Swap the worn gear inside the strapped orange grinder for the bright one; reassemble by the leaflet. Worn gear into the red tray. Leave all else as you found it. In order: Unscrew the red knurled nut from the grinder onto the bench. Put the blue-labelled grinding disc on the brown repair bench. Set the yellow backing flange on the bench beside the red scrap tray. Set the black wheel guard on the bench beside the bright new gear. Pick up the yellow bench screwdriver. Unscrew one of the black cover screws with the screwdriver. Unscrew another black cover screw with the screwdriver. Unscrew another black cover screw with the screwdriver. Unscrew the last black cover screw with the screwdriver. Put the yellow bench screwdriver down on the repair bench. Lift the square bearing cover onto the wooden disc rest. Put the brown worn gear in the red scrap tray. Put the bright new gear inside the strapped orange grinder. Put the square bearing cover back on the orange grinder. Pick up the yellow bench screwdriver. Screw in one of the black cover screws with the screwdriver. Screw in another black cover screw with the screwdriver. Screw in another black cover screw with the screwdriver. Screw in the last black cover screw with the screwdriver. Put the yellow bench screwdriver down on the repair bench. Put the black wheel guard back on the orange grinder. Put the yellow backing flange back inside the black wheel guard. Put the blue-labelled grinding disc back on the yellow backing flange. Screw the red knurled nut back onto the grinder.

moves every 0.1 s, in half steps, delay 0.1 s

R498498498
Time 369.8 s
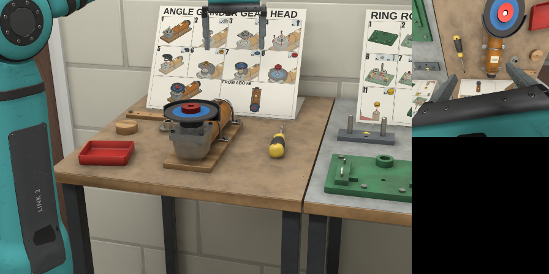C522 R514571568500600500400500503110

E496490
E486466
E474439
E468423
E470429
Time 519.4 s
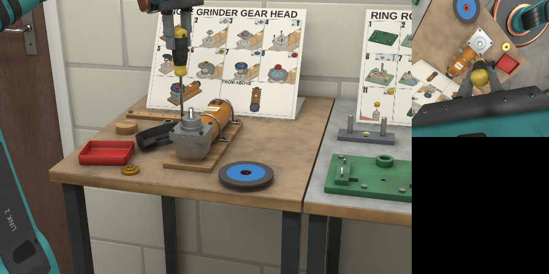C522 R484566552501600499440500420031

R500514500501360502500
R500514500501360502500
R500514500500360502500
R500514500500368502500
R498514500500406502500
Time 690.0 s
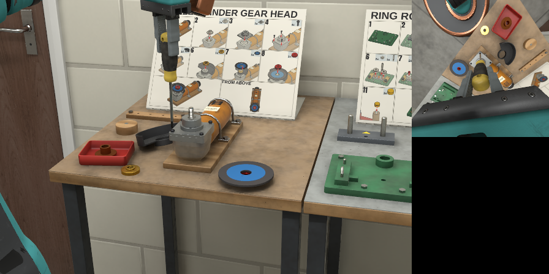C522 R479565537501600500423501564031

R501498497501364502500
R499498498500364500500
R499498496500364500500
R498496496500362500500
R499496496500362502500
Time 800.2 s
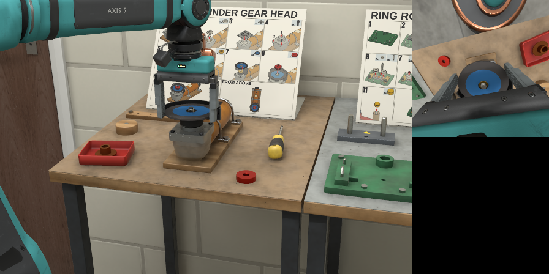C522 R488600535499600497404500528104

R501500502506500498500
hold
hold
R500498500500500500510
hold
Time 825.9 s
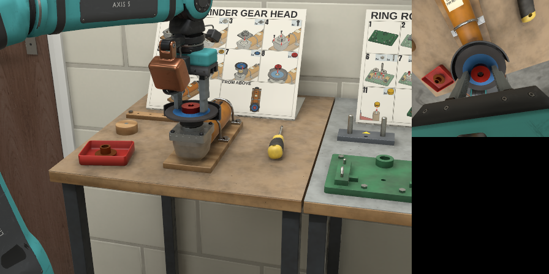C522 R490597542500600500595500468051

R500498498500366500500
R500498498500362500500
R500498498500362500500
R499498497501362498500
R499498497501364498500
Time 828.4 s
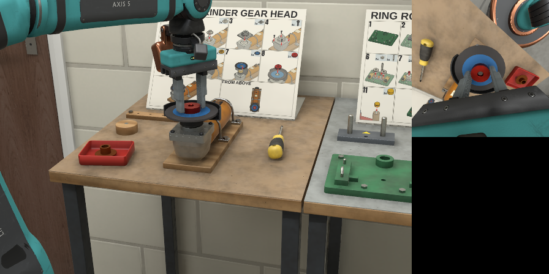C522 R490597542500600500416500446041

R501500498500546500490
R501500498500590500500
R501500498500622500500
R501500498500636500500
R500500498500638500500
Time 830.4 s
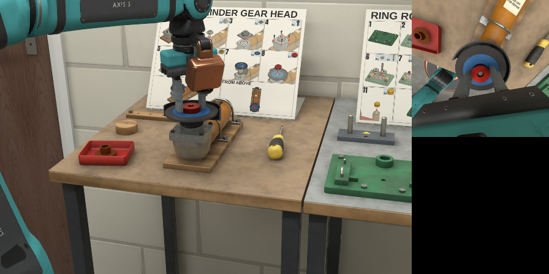C522 R490598542500600500593500538041

hold
hold
hold
R501498498500504500519
hold
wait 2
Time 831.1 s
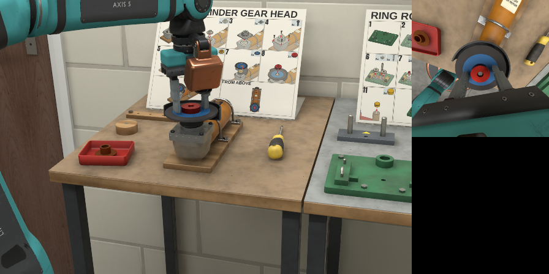C522 R490598542500600500593500536060

R499484497
R499460497
R499438497500492500500
R499426497500476500500
R499434497500456500530
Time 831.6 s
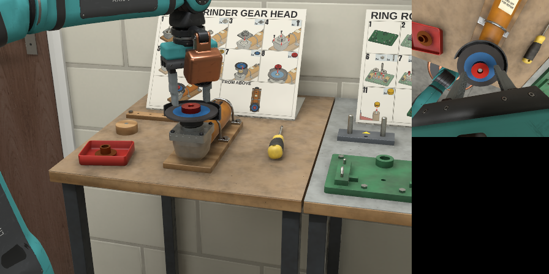C522 R490591542500600500593500538060

R498452499500434500500
R498470499500418500500
R498478499500412500500
R500482497500410500500
R500480497500410500500
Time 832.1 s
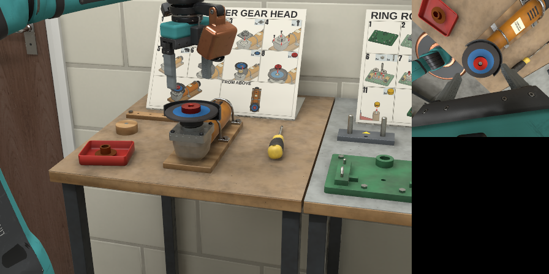C522 R490582542500600500560500580090

R501480497500410500500
R499480498500410500500
R499482498502408499500
R500482498502408500500
R500480498502410500500
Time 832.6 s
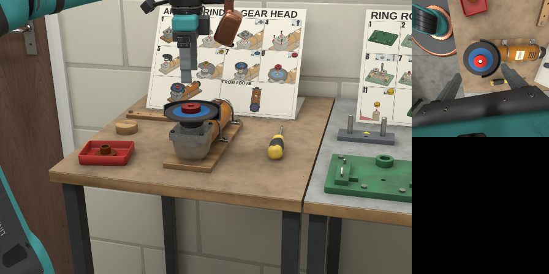C522 R490578542500600500495500600090

R498480498500410500500
R499480498500410500500
R499480497500410500500
R499480497500410500500
R500480497500410500500
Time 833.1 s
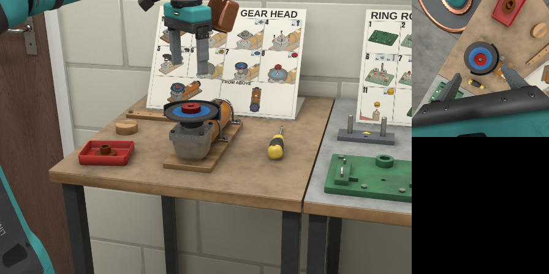C522 R490574542500600500432500574090

R500482497500418500500
R499486498500434500500
R499490498500454500500
hold
hold
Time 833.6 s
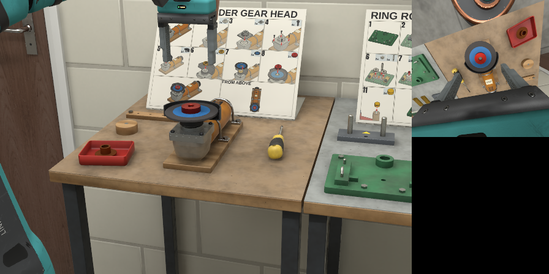C522 R490571542501600500405501530090

hold
hold
hold
hold
hold
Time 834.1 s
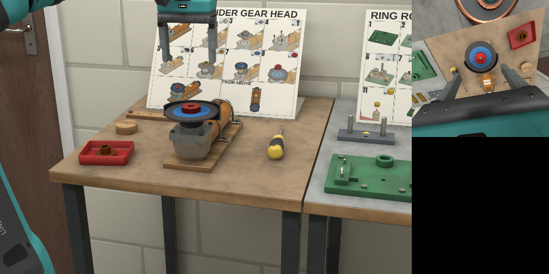C522 R490571542500600500404500529090

hold
hold
hold
hold
hold
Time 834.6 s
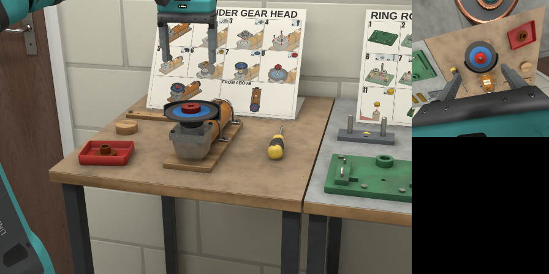C522 R490571542500600500404500529090

done
